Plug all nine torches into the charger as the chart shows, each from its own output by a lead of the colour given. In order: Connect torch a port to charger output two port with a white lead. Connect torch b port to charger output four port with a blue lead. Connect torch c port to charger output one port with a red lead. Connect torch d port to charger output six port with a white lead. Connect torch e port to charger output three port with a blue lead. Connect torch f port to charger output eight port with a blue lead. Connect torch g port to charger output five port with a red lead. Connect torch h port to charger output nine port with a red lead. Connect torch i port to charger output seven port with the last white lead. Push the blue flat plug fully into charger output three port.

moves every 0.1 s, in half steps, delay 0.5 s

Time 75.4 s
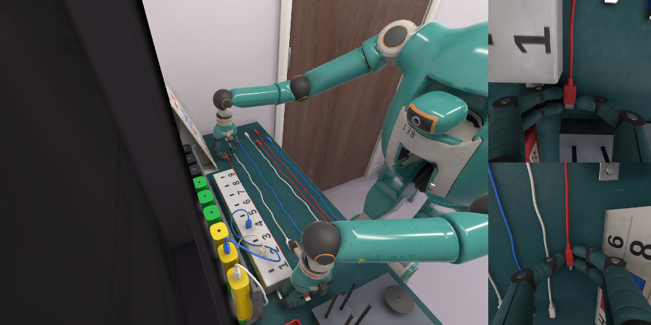C540 R477653447496600498407496462009t500486646i512512647m488513647e549598473 L531658312501600500593499536014t500516629i512485631m488485630e604587313

Lt500490495i500508496m500504497
R498502499 L498500499m500505497
R498490499 L498494499t500491496i500508497m500507497
R500476497 L500484500i500508497
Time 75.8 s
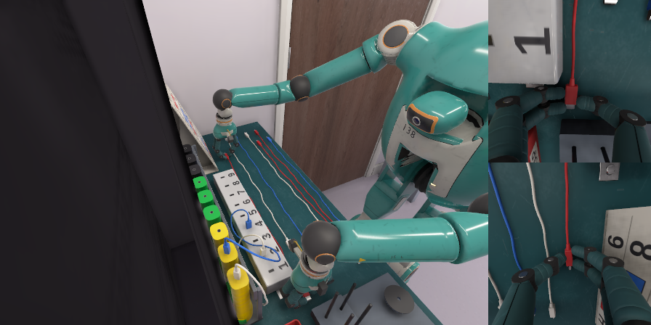C540 R477654447496600498407496462005t500488645i512510646m488510646e549598473 L531658312501600500593499536012t500517629i512487630m488489630e604587313

R503452487492502504500 L500468500
R507440472483504505500 L500460500m500506497
R510438455475506506500 L502454501
R511440437467506510500 L505450504502500501500
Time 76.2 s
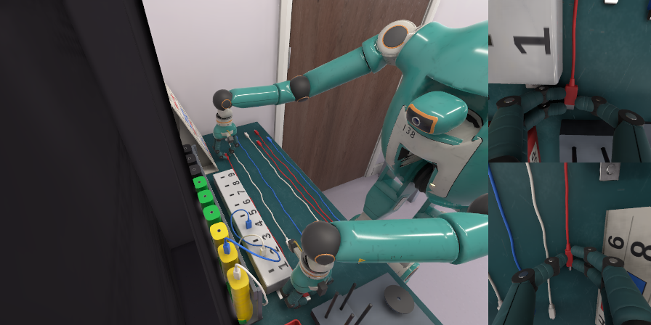C540 R476653447496600498407496462004t500489644i512510646m488510646e549598473 L531658312501600500593499536010t500515629i512487630m488489630e604587313

R514446427460508512500 L512452504505498504500
R516446421457510512500 L519456508508496506500e528500461
R517448420457510512500 L526458513513496510500e539508454
R516448418457508512500 L532460515517496511500
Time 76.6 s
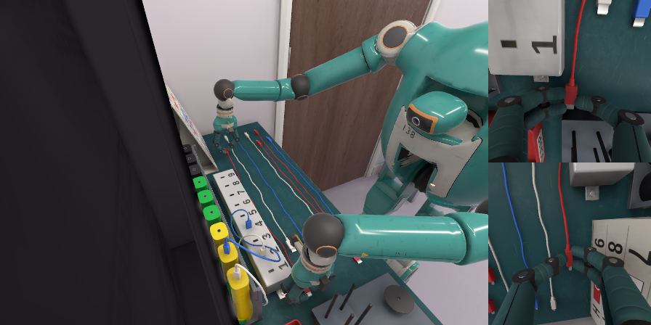C540 R478639439491598484407486467004t500489644i512510646m488510646e550598475 L531648312500600500593500536010t500515629i512487631m488489630e605585310

R517454420456508511500 L536466516517496511500
R515450420456510511500e528544464 L536462516516496512500
R516454416458510508500 L536462516516496512500
R516458411460512502500 L534462514516496512500
